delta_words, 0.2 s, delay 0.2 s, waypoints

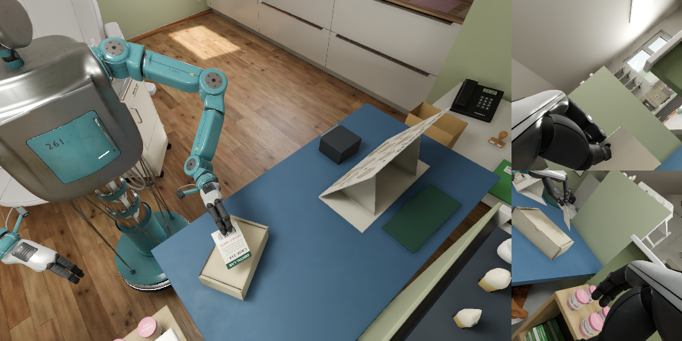R -526 716 270, 21 97 -8, 90 -22 -36, 58, tips 15 10 124, 21 83 126, 5 83 125. L -127 711 376, 39 57 -72, -27 82 50, 0, tips 15 -40 124, 21 -50 125, 3 -51 125. Base. Camera 898, -5 77 63, 100 6 0

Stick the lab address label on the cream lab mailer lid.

R right 1 tipaway 0 close 1t500500500i500500500m500500500 L right 1 down 1 tipaway 0t502481492i499513494m501506497 B501483497
